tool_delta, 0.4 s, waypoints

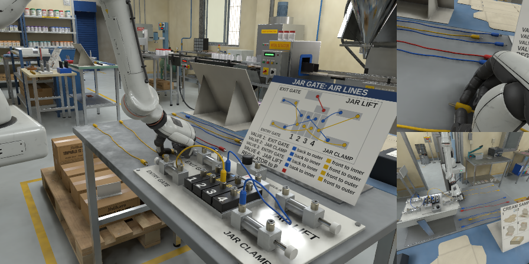R -81 391 1015, -16 90 41, 93 -1 38, 0, tips 25 50 155, 26 80 157, 9 62 105, -14 57 94, -30 55 84. Base. Camera 390, 1 29 96, 100 -2 0

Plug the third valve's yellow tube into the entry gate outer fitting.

R499500501501501500499t503523488i505477486m500500493r500501494l501501496 B500500500
